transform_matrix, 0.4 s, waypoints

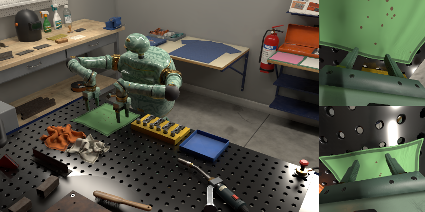R 502 -110 37, 0 0 -100, -100 -4 0, 70. L 497 140 39, -1 0 -100, -100 -4 1, 70. Base. Camera 1752 1324 1026, -71 -52 -47, -59 80 1
right matrix: 0.040 -0.999 -0.003 0.502 -0.999 -0.040 -0.002 -0.110 0.002 0.003 -1.000 0.037; gripper: 0.070
left matrix: 0.041 -0.999 -0.007 0.497 -0.999 -0.041 -0.001 0.140 0.001 0.007 -1.000 0.039; gripper: 0.070
base: 0.000 0.000 0.000

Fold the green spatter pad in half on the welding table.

right matrix: 0.043 -0.999 -0.002 0.510 -0.999 -0.043 0.007 -0.109 -0.007 0.002 -1.000 0.015
left matrix: 0.038 -0.999 -0.004 0.505 -0.999 -0.038 -0.003 0.141 0.003 0.004 -1.000 0.018
base: 0.000 0.000 0.001
